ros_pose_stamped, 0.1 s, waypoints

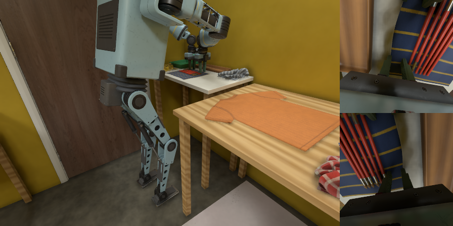R 505 9 817, 0 0 -100, 99 -12 0, 25. L 524 135 813, -1 0 -100, -99 12 1, 26. Base. Camera -471 -869 1127, 54 72 -44, 78 -62 -6
right_pose: {position: {x: 0.5047, y: 0.0092, z: 0.8165}, orientation: {x: 0.747, y: 0.665, z: 0.000, w: 0.001}}
right_gripper: {position: 0.0253}
left_pose: {position: {x: 0.5242, y: 0.1352, z: 0.8132}, orientation: {x: 0.665, y: -0.747, z: -0.003, w: 0.003}}
left_gripper: {position: 0.0264}
base: {forward: 0.0000, left: 0.0000, turn_left: 0.000}

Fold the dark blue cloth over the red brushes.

right_pose: {position: {x: 0.5048, y: 0.0092, z: 0.8146}, orientation: {x: 0.749, y: 0.662, z: -0.001, w: -0.002}}
left_pose: {position: {x: 0.5240, y: 0.1356, z: 0.8093}, orientation: {x: 0.669, y: -0.744, z: -0.004, w: 0.003}}
left_gripper: {position: 0.0266}
base: {forward: 0.0000, left: 0.0001, turn_left: 0.000}
